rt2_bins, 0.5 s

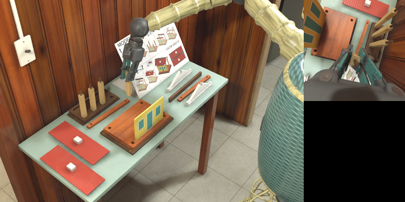R 827 -189 196, 11 34 -93, 96 -28 1, 19. Camera 168 1061 1302, 30 -68 -67, -92 -40 0

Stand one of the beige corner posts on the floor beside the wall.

0 33 136 138 128 128 128 255
